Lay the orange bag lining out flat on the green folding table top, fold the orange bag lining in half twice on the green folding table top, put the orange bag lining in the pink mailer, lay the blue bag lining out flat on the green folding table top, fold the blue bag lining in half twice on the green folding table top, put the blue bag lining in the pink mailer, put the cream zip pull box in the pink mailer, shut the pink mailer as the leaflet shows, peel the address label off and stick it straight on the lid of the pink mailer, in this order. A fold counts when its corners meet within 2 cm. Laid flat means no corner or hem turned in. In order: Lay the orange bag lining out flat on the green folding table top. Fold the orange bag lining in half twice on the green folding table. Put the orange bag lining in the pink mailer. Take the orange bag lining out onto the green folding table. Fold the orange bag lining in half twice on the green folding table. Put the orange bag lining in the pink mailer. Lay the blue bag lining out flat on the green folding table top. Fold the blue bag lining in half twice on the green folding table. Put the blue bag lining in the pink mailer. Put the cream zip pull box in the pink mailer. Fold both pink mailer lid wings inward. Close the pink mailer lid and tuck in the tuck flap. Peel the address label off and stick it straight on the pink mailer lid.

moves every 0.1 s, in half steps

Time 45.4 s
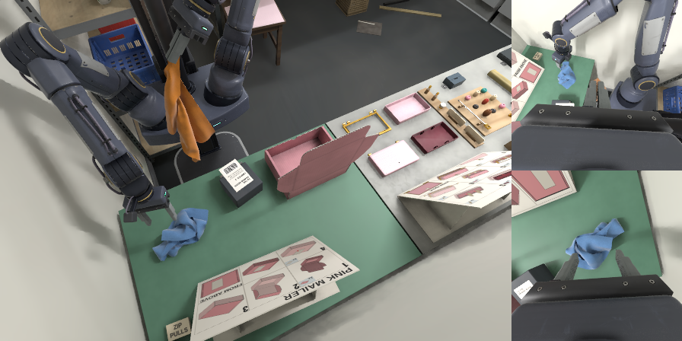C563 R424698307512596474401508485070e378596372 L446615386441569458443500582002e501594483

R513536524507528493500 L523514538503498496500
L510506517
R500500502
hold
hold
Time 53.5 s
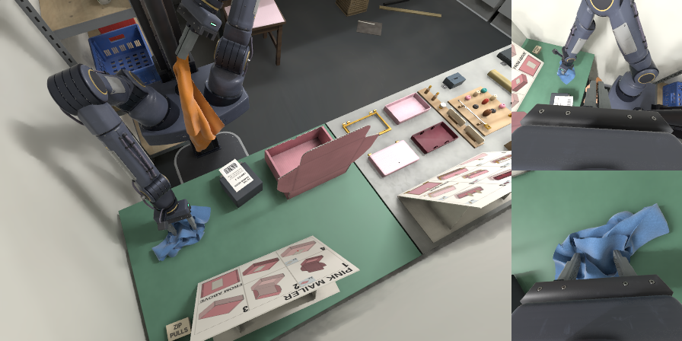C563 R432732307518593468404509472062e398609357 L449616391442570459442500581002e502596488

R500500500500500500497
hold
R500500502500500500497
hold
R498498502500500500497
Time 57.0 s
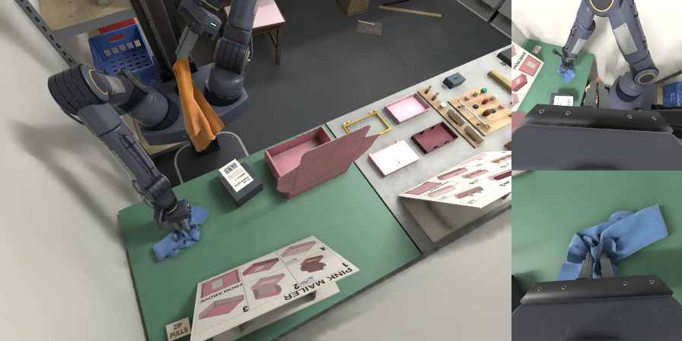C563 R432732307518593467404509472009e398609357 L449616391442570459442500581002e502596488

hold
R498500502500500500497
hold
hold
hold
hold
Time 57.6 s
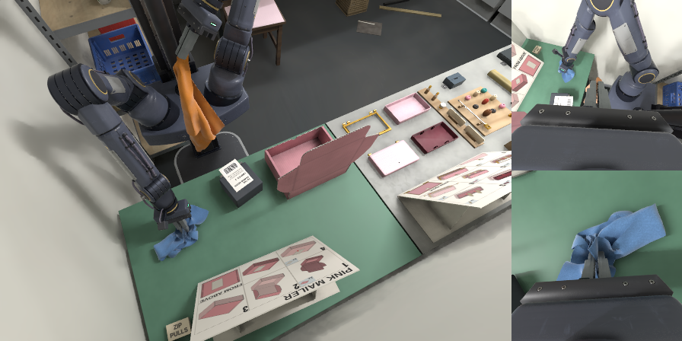C563 R432731307518593467404509472005e398609357 L449616391442570459442500581002e502596488

R501492504499482508500
R503484506498462514500
R506482503498448516500
R508486501498444516500
R510490497498442516500
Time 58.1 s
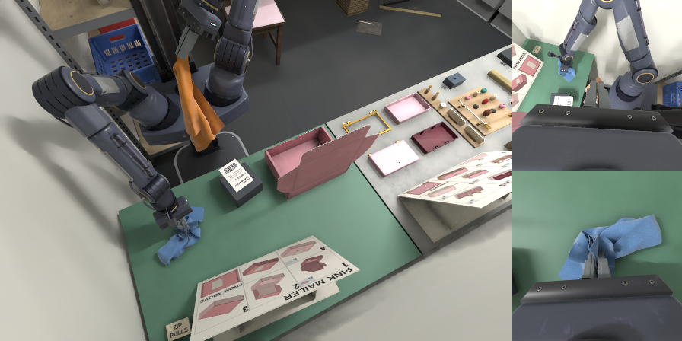C563 R434728307518594472421497439005e390609355 L449616391442570459442500581002e502596488

R513494496498440516500
R513498496498440514500
R513498496496444512500
R513498496496442512500
R513498496496442514500
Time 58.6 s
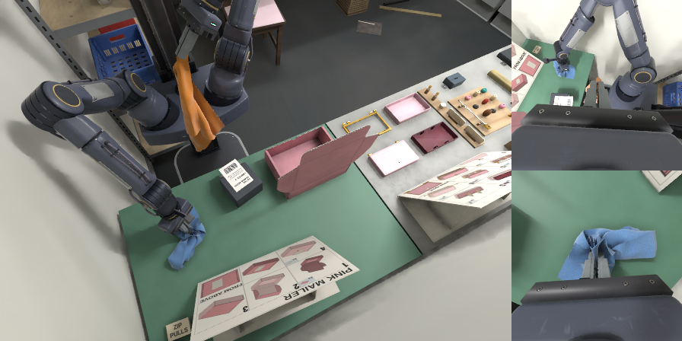C563 R437728306519596480464488408005e382615350 L449616391442570459442500581002e502596488

R515498496496442512500
R519496497495442509500
R523498497495440509500
R525500495495440509500
R529500496495440507500e491536477
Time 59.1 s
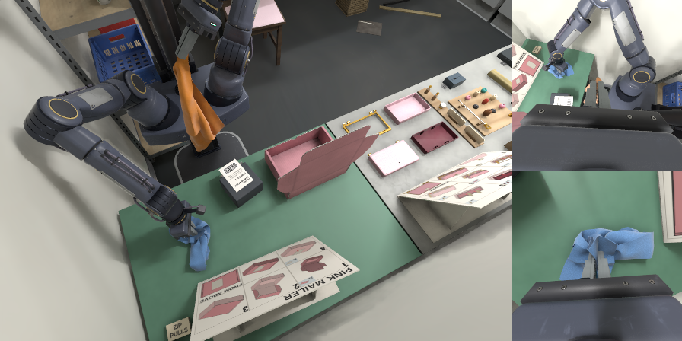C563 R443728304519597486517483403005e379621345 L449616391442570459442500581002e502596488

R531498498495442505500
R533498498495440503500
R533498496494440503500
R535500497493440505500
R539500497493440505500
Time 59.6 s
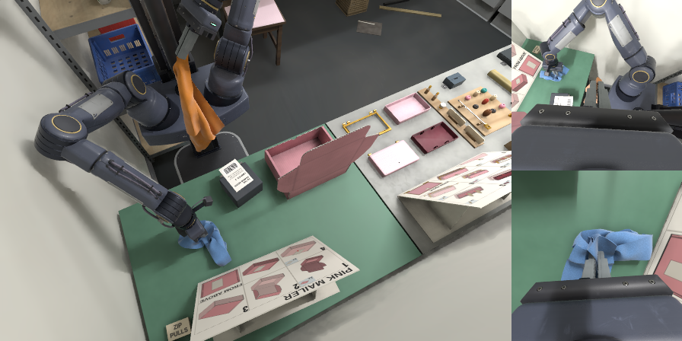C563 R451728303520598492564480426005e379630340 L449616391442571459442500581002e502596488

R553500499495442503500
R567498499496442501500
R583498501496448499500
R591500502498458498500
R598502506499466496500
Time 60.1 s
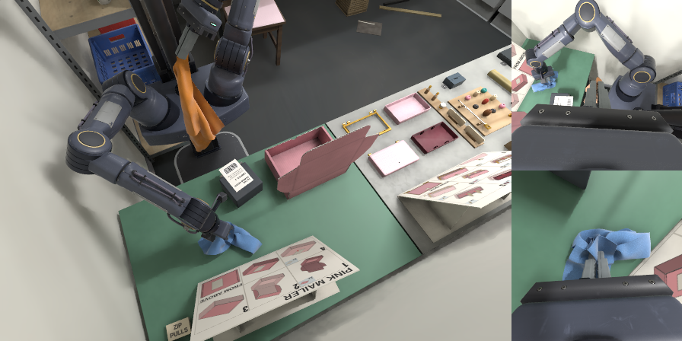C563 R471728303522598500590479462005e391641335 L449616391442571459442500581002e502596488

R596502509499472496500
R589502514499478496500
R578502519501486496500
R573502524
R571504528498498498500
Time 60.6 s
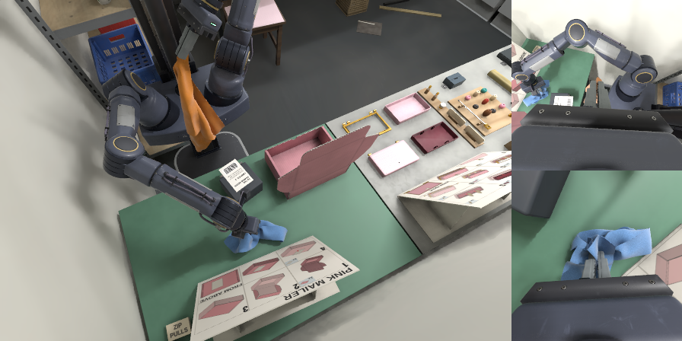C563 R493729307524597503594477475005e409650337 L449616391442571459442500581002e502596488

R571506530
R569506530
R557508526500500498500e548528517
R544512520
R523510511
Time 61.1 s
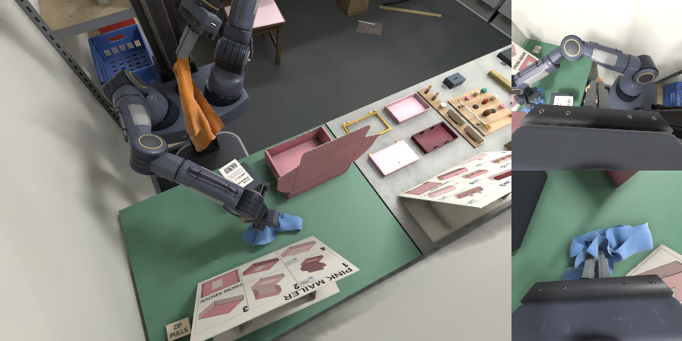C563 R508731313525597503594476476005e422655341 L449616391442570459442500581002e502596488

hold
hold
hold
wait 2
Re509486507
Re516474514
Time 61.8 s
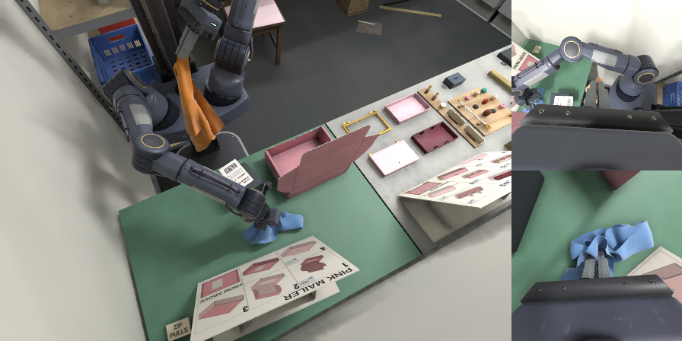C563 R508731314526597503594476476005e424654343 L449616391442570459442500581002e502596488

Re518470519
Re520474519
Re521476521
Re523478521
Re523480523
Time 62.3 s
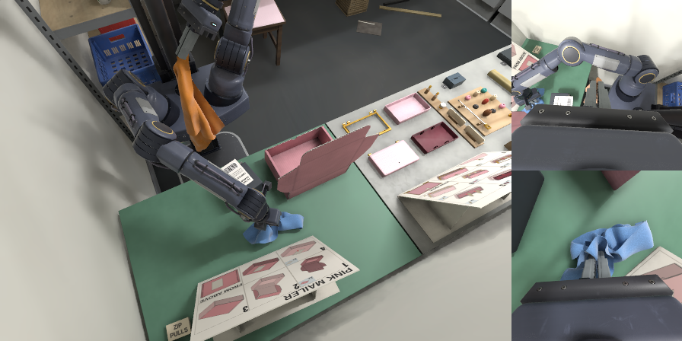C563 R508731314526597503594476476005e429647348 L449616391442570459442500581002e502596488

Re525482524
Re525484526
Re525488524
hold
hold
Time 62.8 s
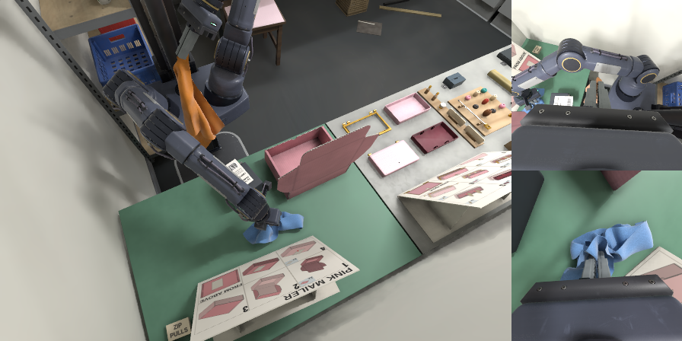C563 R508731314526597503594476476005e435643354 L449616391442570459442500581002e502596488

Re505500505
hold
hold
R494502499
R494502499500500500540
hold
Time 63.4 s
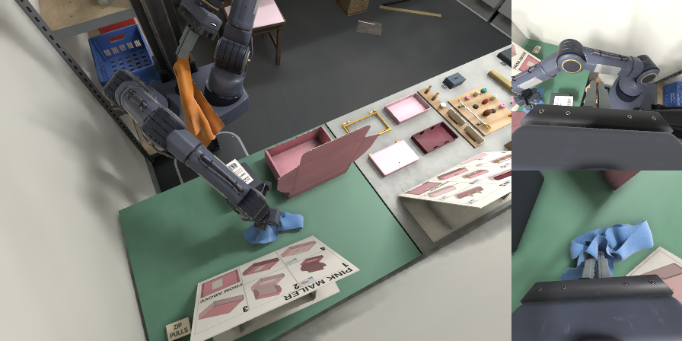C563 R508731314526597503594476476005e435643354 L449616391442570459442500581002e502596488

hold
hold
hold
hold
R494500501 L496500501500502498500
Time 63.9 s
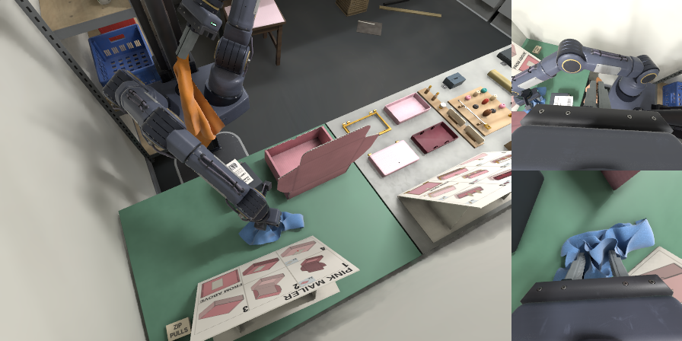C563 R508731314526597503594476476045e435643354 L449616391442570459442500581002e502596488

R490480499502502500500 L498500502497510492500
R486454498502502498500 L500502502494520485500
R482430498505504497500 L501504504491530479500
R480424499506504497497 L501504504491534477500
R471430506510502497500 L501504504489536476500
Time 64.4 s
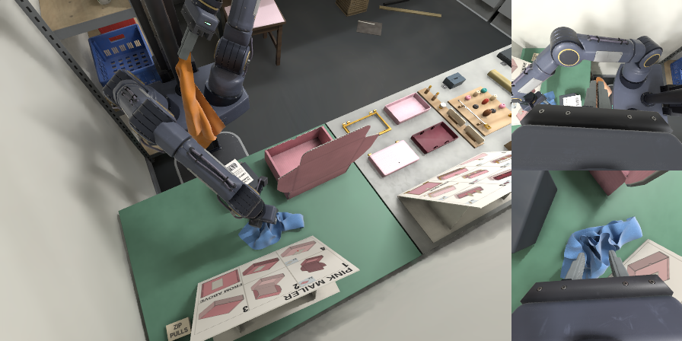C563 R505718313527596506593475473044e431635354 L450617391446577467462513592002e502594484

R466440513515500496500 L501506504489538478500
R456452524519500497497 L501506504487540478500
R451462532522498499500 L504506503489538480500
R447470535524498499497 L504504503489538480500
R444470537524498499500 L504504503487540480500
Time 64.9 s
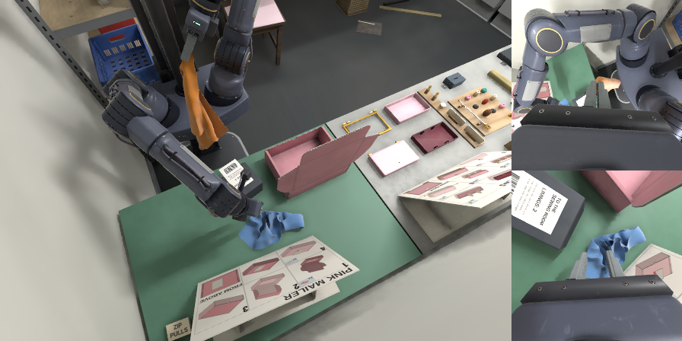C563 R493707320529593523593479469036e419626352 L451619392451584477500527596002e501592478

R446470537524498499500 L501504504487540480500
R446470537526496500500 L501506504488538482500
R444470537526498500500 L504506503488538482500
R446470537524498499500 L506506503488538482500
R446468539525498497503 L504504503487540480500
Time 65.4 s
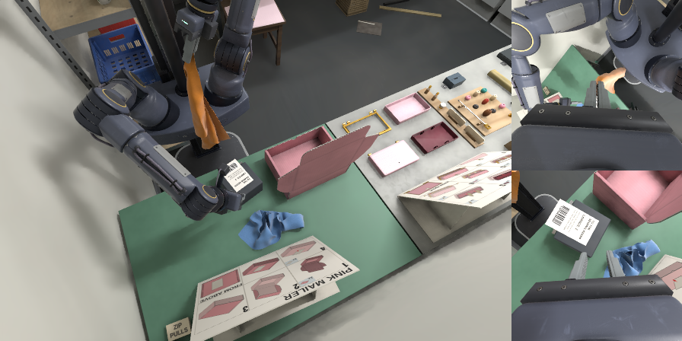C563 R479700329529585543593485467036e407620350 L453621392458589483538534586002e501591474

R446470537527496498500 L504504503487538480500
R445470535526496500500 L504504503487538480500
R446468537526498500500 L506506503489540480500
R446468537524498499497e465486503 L506506503488540482500
R446468537524498499500 L506504503488538482500
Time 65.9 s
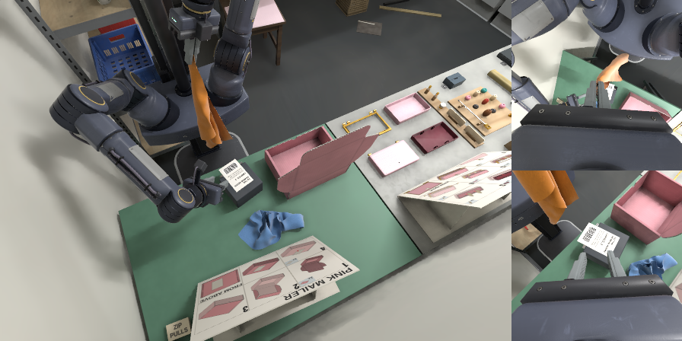C563 R466692338529573562594491466039e396617350 L454622392468594486571533562002e500590471

R444468537526496500500 L506504501487540480500
R447468535524496499500 L504504501487538480500
R447468535524498499500 L506504501486538482500
R446466537524498499500 L506504503488538482500
R447466535524498499500 L506504503488538482500
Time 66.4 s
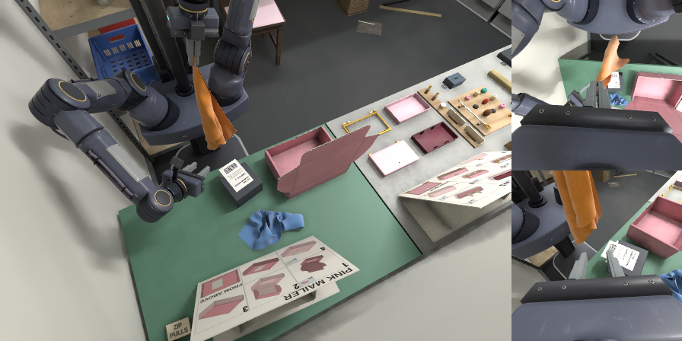C563 R452683347528557577594498467036e386614351 L456623392479597484592525530002e500590469

R451468532524498499500 L506504501488536482500
R469480522516498498503 L504502501491524489500
R486492510
hold
hold
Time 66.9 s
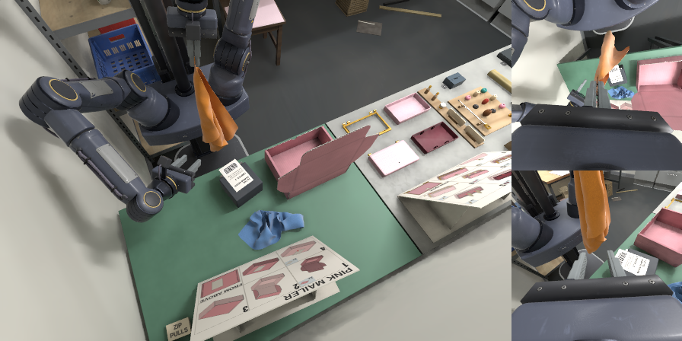C563 R446680351528550582595500468039e381613351 L457624392483597482597519516002e500590469

R500500502500500500497
hold
hold
hold
hold
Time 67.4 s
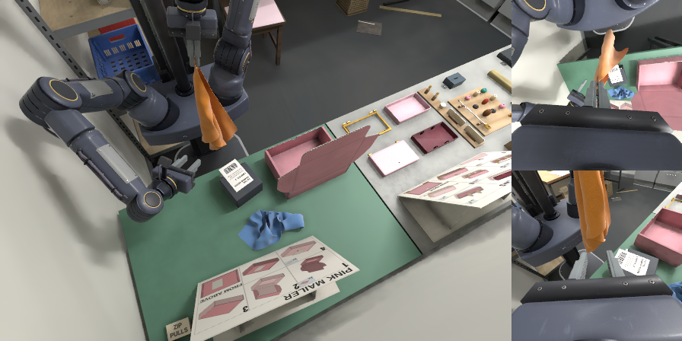C563 R446680351528549582595500468036e381613351 L457624392483597482597519516002e500590469

hold
hold
hold
R500498502500500500503
hold
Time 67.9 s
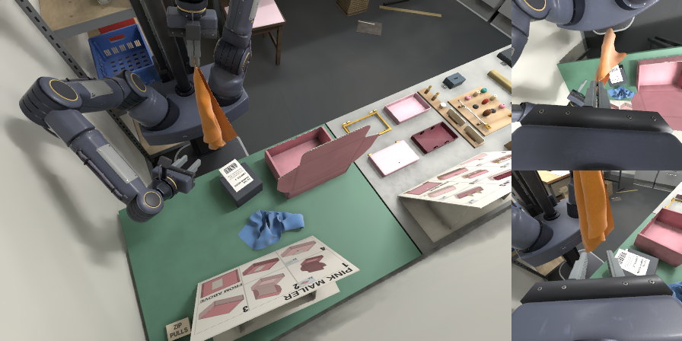C563 R446680351528549582595500468036e382613351 L457624392483597482597519516002e500590469

hold
R500498502500500500497
hold
hold
hold
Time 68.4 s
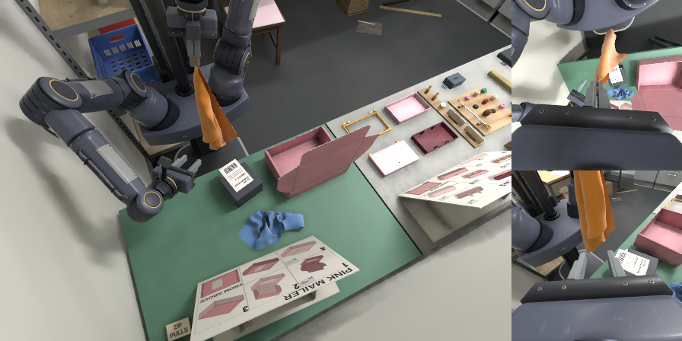C563 R446680351528549582595500468036e382613351 L457624392483597482597519516002e500590469

hold
hold
hold
hold
hold
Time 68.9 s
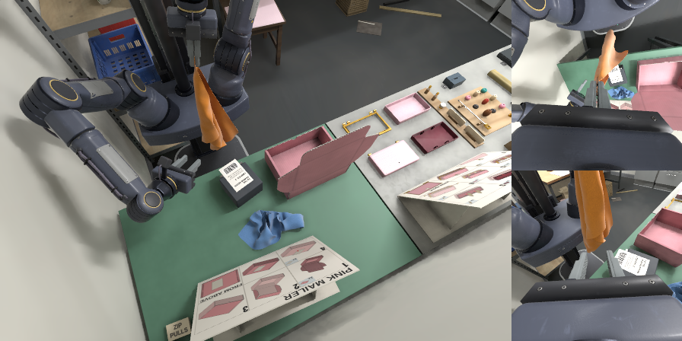C563 R446680351528549582595500468036e382613351 L457624392483597482597519516002e500590469

R500500502500500500503
hold
hold
hold
R500498502498500500503
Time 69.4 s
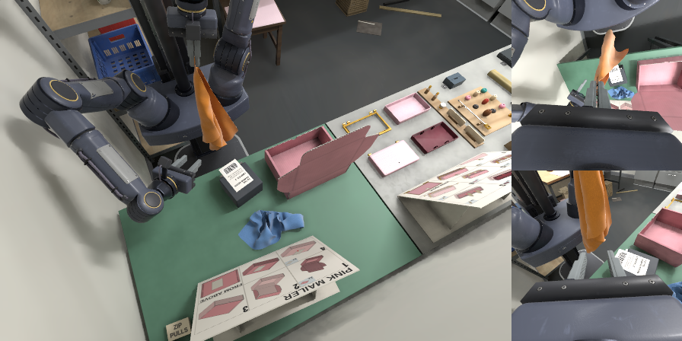C563 R446680351528549582595500468039e382613351 L457624392483597482597519516002e500590469

R500498502498500500497
hold
hold
hold
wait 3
Re519492507
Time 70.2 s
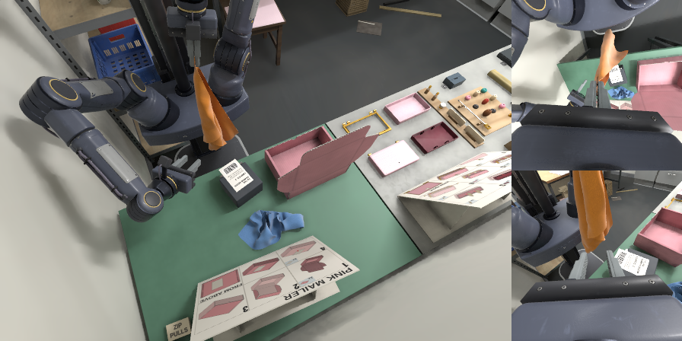C563 R446680351528550582595500468036e382613351 L457624392483597482597519516002e500590469

R500500502500500500503e535486513
R500498502e540484518
Re540486518
Re540488516
R500498502500500500497e540490516
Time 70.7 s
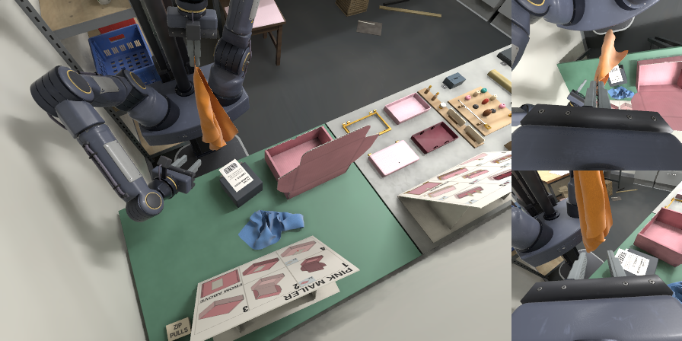C563 R446680351528550582595500468039e390609356 L457624392483597483597519516002e500590469

Re537492513
hold
hold
hold
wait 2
R500500502500500500503
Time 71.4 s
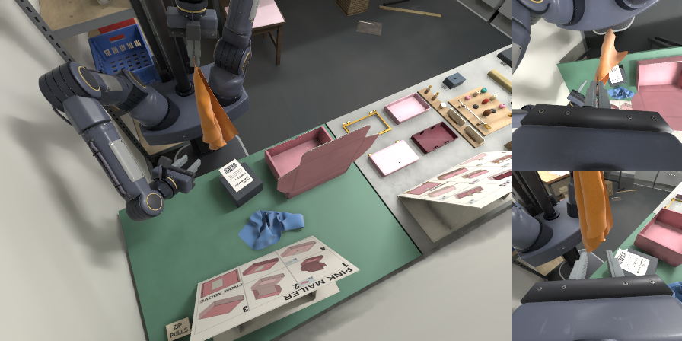C563 R446680351528550582595500468035e394608357 L457624392483597482597519516002e500590469

L500498502500496500500
L500498502504480503500
L500498502507460507500
R498498502500500500503 L502498502509450509500
R500498502500500500497 L502498502509446509500
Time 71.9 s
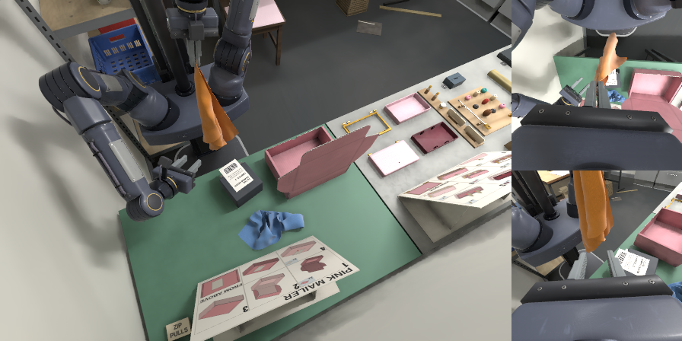C563 R446680351528549582595500468038e394608357 L457624392483597483590522539002e500590469

L502498502509444509500
R500498502500500500497 L502498502509444509500
R497498504 L502498500509446509500
R495500503 L502498500509446509500
R492500503500504500500 L500498502509446509500
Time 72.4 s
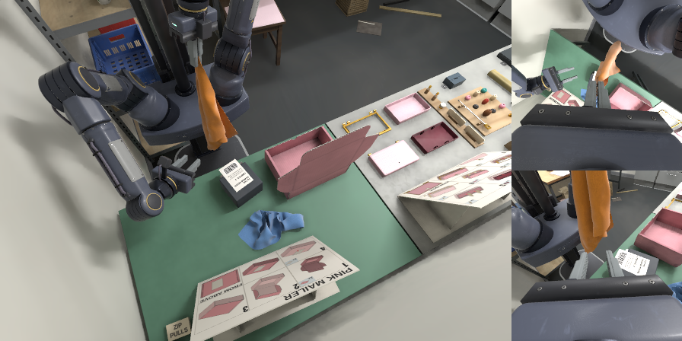C563 R446680351528549582595500468034e394608357 L458624391484597483558524578002e500590469

R489498505500506500500 L500498502509444509500
R487498506500508500500 L500498502509444509500
R485500508502508498500 L502498500509444511500
R481498507502512498500 L502498500511444512500
R477498507502514498500 L502498500511444512500
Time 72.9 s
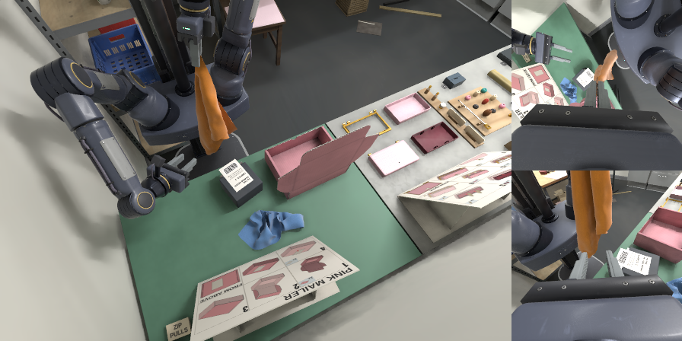C563 R443680352534548581592500461034e390606359 L458623391483597482510519598002e500590469

R475498509502514498500 L500498502509446509500
R472500510502514498500 L502498500509446509500
R470500510502516498500 L502498500509444509500
R472498510504518499500 L502498500509444509500
R474498513504518499500 L502498500509444509500
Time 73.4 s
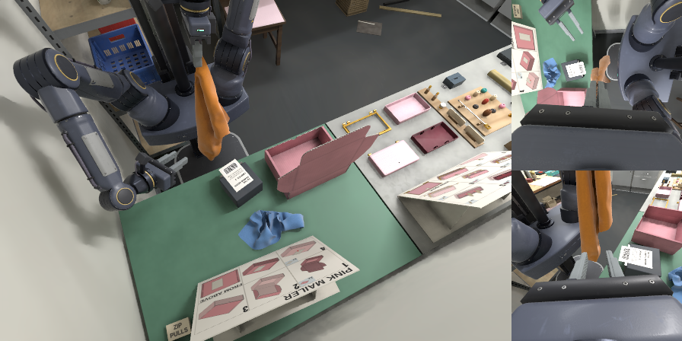C563 R436680354546545576585500448034e382602363 L459623391484597482461510591002e500590469

R476498515502516498500 L502498500509446509500
R480500515502516498500 L502498500509446509500
R483500518502518498500 L502498500509446509500
R485500520502518498500 L502498500509444511500
R489500521502518498500 L502498502509444511500
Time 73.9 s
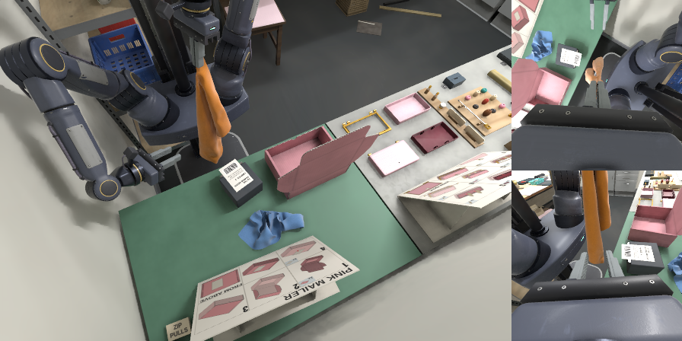C563 R431680358558543569576500435034e376599368 L459623390484597482422498563002e499590469

R491500523502518498500 L502498502509444511500
R494500525502516498500 L502498500511446510500
R496502526503516496500 L502498500511444510500
R497502524503518496500 L502500500509444509500
R496500526502518498500 L502500500509446509500
